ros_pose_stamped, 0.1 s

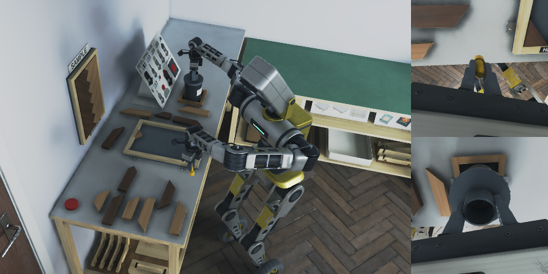R -16 -727 161, 0 0 -100, -56 -83 0, 51. L 342 -152 123, 0 0 -100, -87 -50 0, 15. Base. Camera 1041 905 1506, -43 -59 -68, -84 53 6
right_pose: {position: {x: -0.0164, y: -0.7271, z: 0.1611}, orientation: {x: -0.956, y: 0.292, z: -0.001, w: 0.001}}
right_gripper: {position: 0.0507}
left_pose: {position: {x: 0.3425, y: -0.1518, z: 0.1229}, orientation: {x: 0.866, y: -0.500, z: 0.002, w: 0.001}}
left_gripper: {position: 0.0149}
base: {forward: 0.0000, left: 0.0000, turn_left: 0.000}

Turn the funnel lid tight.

right_pose: {position: {x: -0.0165, y: -0.7281, z: 0.1602}, orientation: {x: -0.908, y: 0.418, z: -0.001, w: 0.001}}
right_gripper: {position: 0.0627}
left_gripper: {position: 0.0089}
